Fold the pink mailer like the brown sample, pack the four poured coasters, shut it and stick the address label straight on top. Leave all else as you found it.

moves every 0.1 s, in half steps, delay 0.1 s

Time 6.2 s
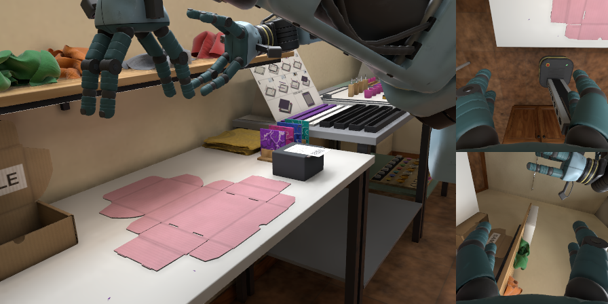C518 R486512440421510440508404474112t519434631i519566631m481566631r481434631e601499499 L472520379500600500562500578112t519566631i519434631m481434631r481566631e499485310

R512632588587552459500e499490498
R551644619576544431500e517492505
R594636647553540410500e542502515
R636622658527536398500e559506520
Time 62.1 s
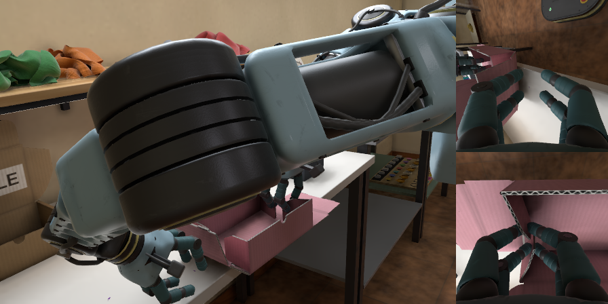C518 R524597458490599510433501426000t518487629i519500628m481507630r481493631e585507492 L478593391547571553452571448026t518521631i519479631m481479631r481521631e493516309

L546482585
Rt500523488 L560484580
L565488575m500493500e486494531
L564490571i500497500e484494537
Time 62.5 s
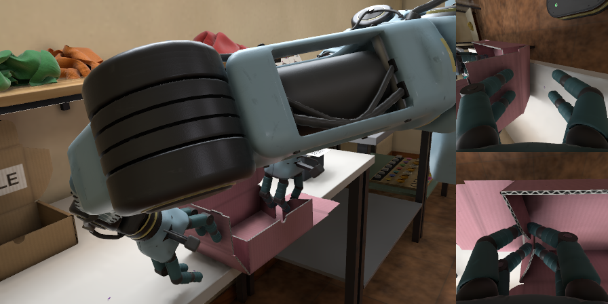C518 R524597458490599510433501426000t518487629i519500628m481507630r481494630e585507492 L484591403547571553453571447056t518537631i519465631m481465631r481536631e490516315

L559490567i500498500m500496500e483488539
L553486559e487492534
L547486550498500501500t500499500i500501500m500500499r500499500
L534498536487500511500t500495499i500507499m500508499r500493499
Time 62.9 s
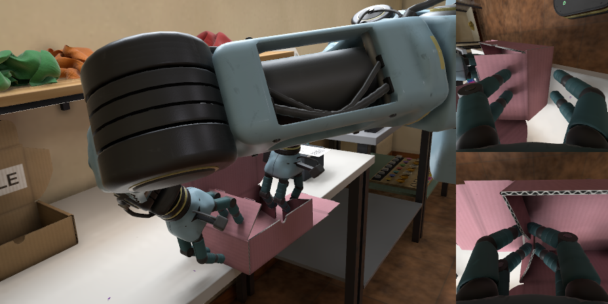C518 R524597458490599510433501426000t518487629i519500628m481507630r481494630e585507492 L493589414547571553453571447059t518538631i519463631m481461631r481537631e488515321

L522512525478500521500t500489499i500516498m500518498r500484498
L515526514471500532500t500480496i500529492m500531493r500471492e487470548
R501512502e497500497 L510532509469498539500t500479495i500531490m500531491r500470490e488476546
R502510501 L511534507472498544500t500504502i500493502m500493502r500505502e490482545
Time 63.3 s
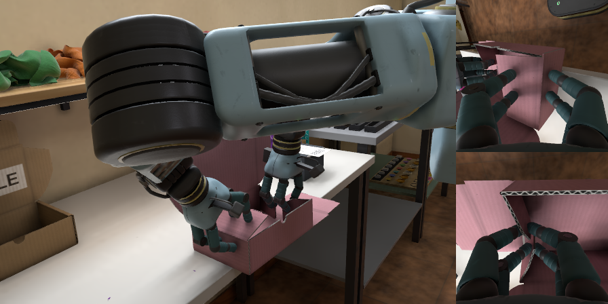C518 R524597458490599510433501426000t518487629i519500628m481507630r481494630e585507492 L497590418541579546447561441038t518528630i519474630m481475629r481527630e486512326

R500510500 L513534507475496549500t500509503r500509503e492490547
R500510500 L514540508480496553500t500512504i500483505m500481505r500512504e492496547
L509538504481494555500t500502501m500489502e493500552
L506532502485492558500t500498500m500498501r500501501e494502561
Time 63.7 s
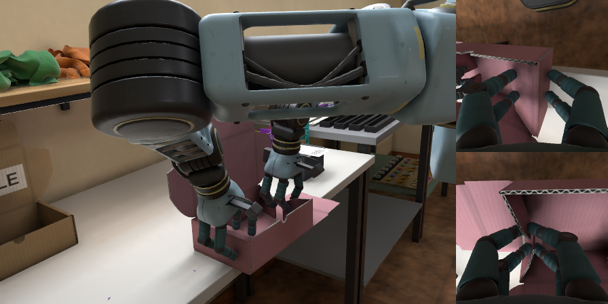C518 R524597458490599509433501426000t518487629i519500628m481507630r481494631e585507491 L498596419518593533436537433046t518531631i519469631m481470631r481530631e484509333

R500510500 L502526501488490555500t500494499i500498499m500505499r500495499
L499518502494492540500t500494499i500500499r500494499
L496508501501496521500t500494500i500500499m500506499r500493499
L494504498505500505500t500495500m500501500r500495500
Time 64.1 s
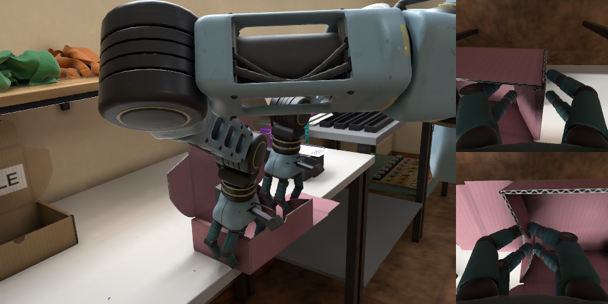C518 R524597458490599510433501426000t518487629i519500628m481507630r481494631e584506491 L499600419490596526432512428048t518527631i519463631m481469631r481529631e484509341

L495502495t500501500r500495500
L495500495505502495500r500495500
L495500495505502495500t500502500r500495500e501512473
L495500495508502494500t500499500m500502500r500499500
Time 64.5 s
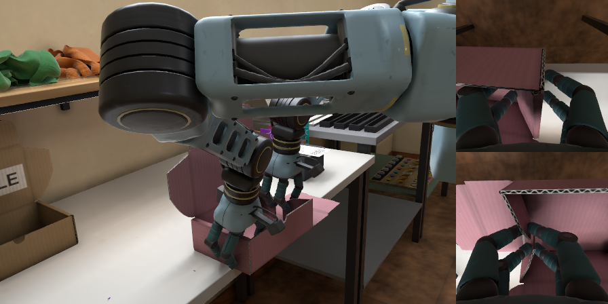C518 R524597458490599510433501426000t518487629i519500628m481507630r481494631e584506491 L498601418488595528431513428047t518525631i519462631m481469632r481523631e484510340

L495500495508502494500t500487497i500519497m500519495r500483494e501516471
L495500495508502494500t500477491i500536490m500536486r500469484
L495500495505502495500t500472486i500545481m500544477r500460475
L497498497507504496500t500479489i500531486m500533482r500465477
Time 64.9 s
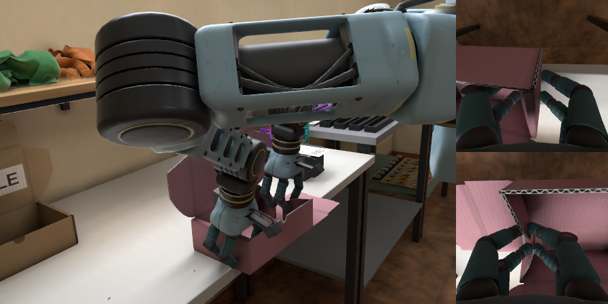C518 R524597458490599510433501426000t518487629i519500628m481507630r481494631e584506491 L497601417492595532431517430025t518516629i519475630m481480629r481516629e484512335

L500496500508504494500t500481492i500521489m500525486r500467479
L500496500508504494500t500482493i500522489r500468480
L501498498506504493500t500483493i500522488m500526486
L502498501505502495500i500524486m500528484
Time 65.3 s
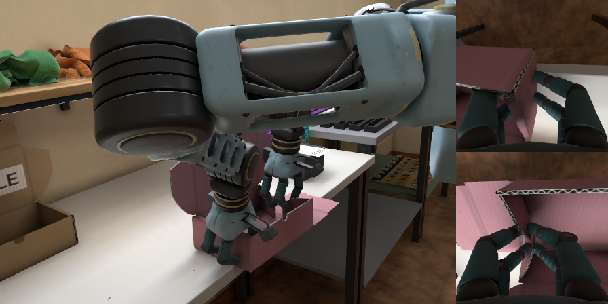C518 R524597458491599510433501426000t518487629i519499627m481506630r481493631e585506491 L496601416495594535431522431004t518508626i519488626m481488627r481508627e484512332

Li500526484m500529482
hold
hold
R505504503t501518491i500477482m500471480r500531479 L501500502
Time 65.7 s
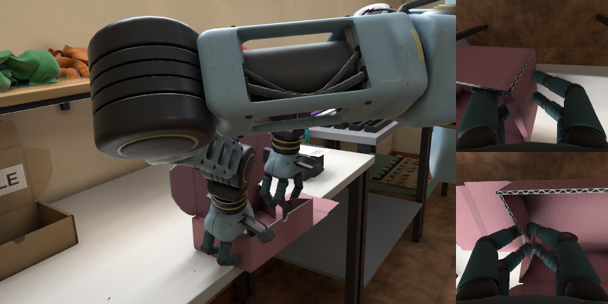C518 R524597458491599510433501426000t518487629i519499627m481507630r481493631e585506491 L496601416497593537431524432004t518507627i519487627m481488628r481507627e485513331

R510498509t500506498i500491495m500489495r500511495 L501504502
R515494514t500499500i500501500m500501500r500499500 L501506502
R520492518t500497500i500503500m500503500r500497500 L502508501i500527483
R522490520t500495500i500504500m500505500r500495500
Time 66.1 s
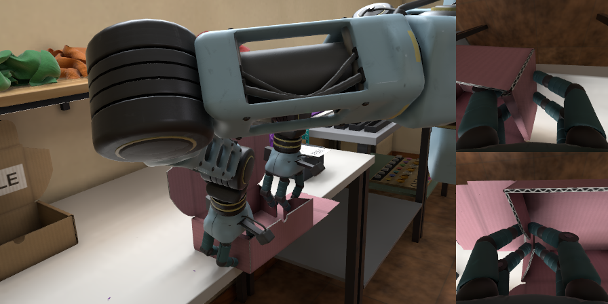C518 R525597459490599509433501426000t518485629i519502628m481508631r481492631e586506492 L496602416497593537431525432004t518507627i519487627m481488628r481507627e485513331

R520486520t501492501i500515502m500511500r500488500
R516464517i500515503
R508440508499500502500t501501502i500511503m500504501r500496500 Lt500485492i500527482m500529482r500470480
R488420482491502510500t500502501i500504501
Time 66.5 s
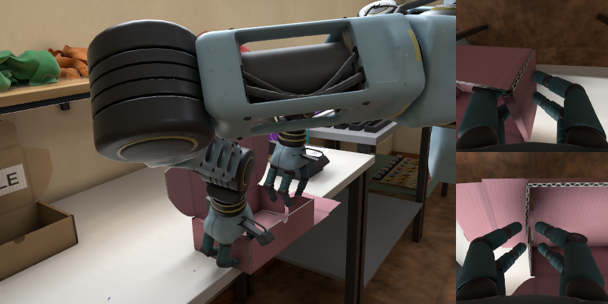C518 R528593462490599509433500426020t518478630i519514630m481518631r481482631e590504494 L496602416497593537431525432003t518507627i519488627m481488628r481507627e485513331

R462414457480506522500t500503501e515472504
R428430436465510538500i500499500m500498500e509496504
R400452426451514553500t500505498i500492497m500491497r500508497e508524508 L502502501i500528481
R384468422439518565500t500503500i500501500m500499500r500501500e511548513
